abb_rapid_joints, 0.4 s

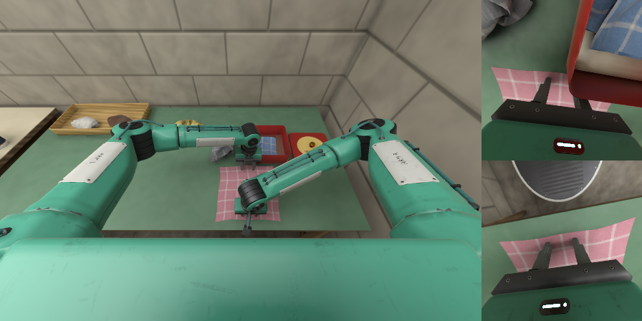R joints 74 20 -115 125 57 -76 113, 329 -34 14, 4 0 -100, 0 100 0, 44. L joints 71 12 -97 84 76 -78 -105, 547 -33 14, -6 0 -100, 0 -100 0, 44. Torso joints 680. Base. Head 0 54. Camera 129 0 661, 58 0 -81, 0 -100 0
T_ROB_R: MoveAbsJ [74.0,19.8,-114.9,124.8,57.0,-76.4,113.0], vmax, fine, tool0;
T_ROB_R: g_MoveTo 43.9;
T_ROB_L: MoveAbsJ [71.3,11.5,-97.3,83.6,75.7,-78.3,-105.4], vmax, fine, tool0;
T_ROB_L: g_MoveTo 43.6;
Set_torso [680.1];
Set_base [0.0,0.0,0.0];
Set_head [0.1,54.3];

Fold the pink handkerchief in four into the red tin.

T_ROB_R: MoveAbsJ [73.8,19.9,-115.0,124.5,56.7,-76.1,112.8], vmax, fine, tool0;
T_ROB_R: g_MoveTo 37.1;
T_ROB_L: MoveAbsJ [71.0,11.4,-97.5,83.1,75.4,-77.9,-105.7], vmax, fine, tool0;
T_ROB_L: g_MoveTo 37.6;
Set_base [0.0,0.1,0.0];
